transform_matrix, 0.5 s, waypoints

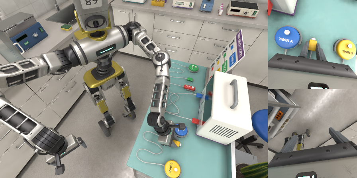R 401 -385 82, 0 0 -100, 0 -100 0, 110. L 636 43 17, 49 30 -82, 51 -86 0, 25. Base. Camera 688 -234 731, -50 35 -79, 60 80 -2
right matrix: 1.000 0.000 0.000 0.401 0.000 -1.000 0.001 -0.385 0.000 -0.001 -1.000 0.082; gripper: 0.110
left matrix: 0.705 0.512 0.491 0.636 0.418 -0.859 0.296 0.043 0.573 -0.003 -0.819 0.017; gripper: 0.025
base: 0.000 0.000 0.000

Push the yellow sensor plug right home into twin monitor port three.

right matrix: 1.000 0.000 0.000 0.401 0.000 -1.000 0.000 -0.385 0.000 0.000 -1.000 0.082
left matrix: 0.705 0.512 0.490 0.634 0.419 -0.859 0.295 0.048 0.572 -0.003 -0.820 0.058; gripper: 0.000
